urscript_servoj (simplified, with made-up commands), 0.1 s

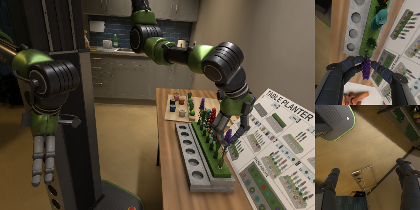R joints -2 -41 117 1 -107 34, 138 -267 118, 7 -35 -93, 89 -40 22, 126, tips 0 -75 146, 12 74 147, -12 74 147. L joints -28 14 78 -37 -76 -109, 556 41 166, 2 -1 -100, 78 62 0, 16, tips 0 16 146, 12 -17 146, -12 -16 146. Torso joints 828. Base. Camera 542 -451 453, -38 83 -40, 89 44 6
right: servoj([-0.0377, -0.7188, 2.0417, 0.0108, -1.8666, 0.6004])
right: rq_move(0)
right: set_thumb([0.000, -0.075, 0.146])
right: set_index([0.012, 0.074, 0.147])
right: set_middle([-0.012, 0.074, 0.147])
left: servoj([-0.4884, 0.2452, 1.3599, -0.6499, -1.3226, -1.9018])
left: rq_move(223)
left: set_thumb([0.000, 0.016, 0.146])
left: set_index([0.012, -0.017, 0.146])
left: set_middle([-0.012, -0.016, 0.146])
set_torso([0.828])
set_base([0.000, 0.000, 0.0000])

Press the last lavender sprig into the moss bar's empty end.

left: servoj([-0.4888, 0.2457, 1.3369, -0.6536, -1.3037, -1.8869])
left: rq_move(254)
left: set_thumb([0.000, 0.001, 0.140])
left: set_index([0.012, -0.006, 0.142])
left: set_middle([-0.012, 0.000, 0.140])
set_base([0.000, 0.000, -0.0001])
